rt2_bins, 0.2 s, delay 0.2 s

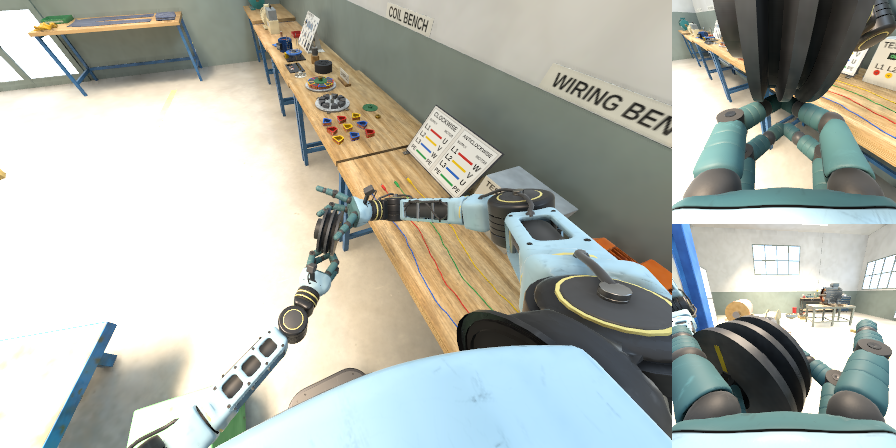R 504 -147 1135, 14 97 17, 99 -15 0, 112, tips 19 -94 114, 19 80 125, -19 16 129, -19 -27 130. L 448 -139 1017, 73 -67 -14, -68 -73 1, 0, tips 18 3 129, 19 -7 130, -19 -5 130, -19 5 130. Base. Head -22 52. Camera 130 -32 1595, 57 -23 -79, -38 -93 0

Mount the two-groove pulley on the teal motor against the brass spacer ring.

0 128 128 128 128 128 128 0 128 128 128 128 128 128 128 128 128 128 128 128 128 128 128 128 128 128 255 128 128 128 128 128 128 128 128 128 128 128 128 152 127 128 128 128
